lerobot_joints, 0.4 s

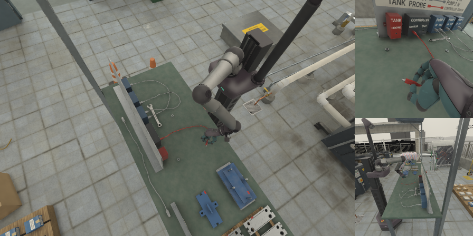R joints -24 87 45 107 61 -89 20, 356 297 58, 34 25 -91, 64 -76 3, 1, tips 18 35 106, 19 56 107, 6 45 63, -10 43 56, -22 42 51. Torso joints 893. Base. Camera 763 498 1227, -25 -36 -90, -87 49 5
{"j1.pos": -23.8, "j2.pos": 86.9, "j3.pos": 45.2, "j4.pos": 107.2, "j5.pos": 60.7, "j6.pos": -89.4, "j7.pos": 19.6, "grip.pos": 1, "thumb_x.pos": 18.2, "thumb_y.pos": 34.7, "thumb_z.pos": 105.7, "index_x.pos": 18.7, "index_y.pos": 56.2, "index_z.pos": 107.0, "middle_x.pos": 6.4, "middle_y.pos": 44.8, "middle_z.pos": 62.7, "ring_x.pos": -10.0, "ring_y.pos": 43.2, "ring_z.pos": 55.7, "little_x.pos": -21.6, "little_y.pos": 42.0, "little_z.pos": 50.6, "t1.pos": 892.7, "forward.pos": 0.0, "left.pos": 0.0, "turn_left.pos": 0.0}

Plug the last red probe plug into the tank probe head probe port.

{"j1.pos": -16.3, "j2.pos": 87.8, "j3.pos": 47.7, "j4.pos": 93.5, "j5.pos": 70.6, "j6.pos": -88.8, "j7.pos": 14.7, "grip.pos": 0, "thumb_x.pos": 18.4, "thumb_y.pos": 41.6, "thumb_z.pos": 102.5, "index_x.pos": 20.0, "index_y.pos": 49.3, "index_z.pos": 103.4, "middle_x.pos": 6.4, "middle_y.pos": 44.9, "middle_z.pos": 62.7, "ring_x.pos": -10.1, "ring_y.pos": 43.5, "ring_z.pos": 55.5, "little_x.pos": -21.0, "little_y.pos": 41.8, "little_z.pos": 50.9, "t1.pos": 894.1, "forward.pos": -0.1, "left.pos": 0.0, "turn_left.pos": 0.0}
